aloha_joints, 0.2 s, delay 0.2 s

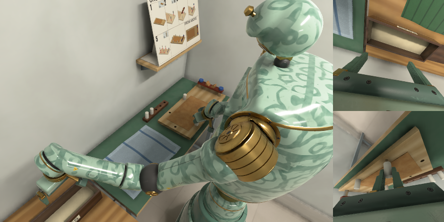R joints -15 30 -31 125 16 -103 109, 286 -265 64, 42 -30 -86, 58 82 0, 19. L joints 38 5 28 81 40 -126 16, 530 418 180, 26 -1 -97, 0 100 -1, 110. Torso joints 448. Base. Camera 67 578 882, 33 -67 -67, -87 -49 6
[0.667, 0.086, 0.491, 1.408, 0.690, -2.204, 0.273, 1.00, -0.270, 0.528, -0.538, 2.180, 0.286, -1.795, 1.895, 0.18, 0.448, 0.000, 0.000, 0.000]

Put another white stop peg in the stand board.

[0.666, 0.086, 0.492, 1.411, 0.691, -2.206, 0.273, 1.00, -0.281, 0.525, -0.543, 2.185, 0.277, -1.792, 1.898, 0.00, 0.448, 0.000, 0.000, 0.000]
